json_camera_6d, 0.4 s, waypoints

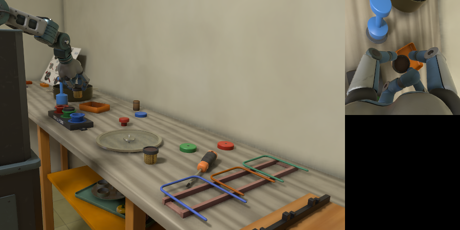R -445 -131 1458, 6 66 75, 99 8 -15, 41, tips 0 -31 158, 33 0 157, 0 29 158, 24 0 98. Base. Camera 370, 4 -97 -24
{"arm": {"position": [-0.445, -0.131, 1.458], "rotation": [0.155, -0.751, 0.642, 0.986, 0.076, -0.149], "gripper": 0.041, "thumb": [0.000, -0.031, 0.158], "index": [0.033, 0.000, 0.157], "middle": [0.000, 0.029, 0.158], "ring": [0.024, 0.000, 0.098]}, "base": [0.000, 0.000, 0.000]}

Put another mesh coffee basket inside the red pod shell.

{"arm": {"position": [-0.483, -0.104, 1.365], "rotation": [0.047, -0.750, 0.660, 0.999, 0.050, -0.014], "gripper": 0.026, "thumb": [0.000, -0.023, 0.155], "index": [0.033, 0.000, 0.158], "middle": [0.000, 0.018, 0.154], "ring": [0.023, 0.000, 0.098]}, "base": [0.000, 0.000, 0.000]}
